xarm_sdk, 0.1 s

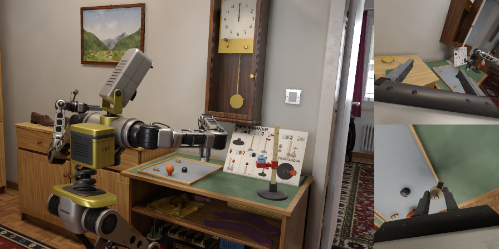R 500 -213 110, -1 -1 -100, -16 -99 1, 33. L 325 416 327, 83 -56 -7, -56 -83 4, 110. Base. Camera -973 -1100 570, 81 56 -16, 57 -82 4
right.set_servo_cartesian([499.6, -213.2, 109.6, 179.3, 0.7, -9.3])
right.set_gripper_position(254)
left.set_servo_cartesian([325.0, 416.5, 326.6, 150.3, -85.4, -4.4])
left.set_gripper_position(850)
base.move(0.0, 0.0, 0.0)

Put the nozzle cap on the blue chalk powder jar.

right.set_servo_cartesian([498.2, -232.4, 118.6, 178.9, 1.0, -0.3])
right.set_gripper_position(0)
left.set_servo_cartesian([325.0, 416.2, 326.6, 150.4, -85.4, -4.5])
base.move(-0.1, 0.0, 0.0)
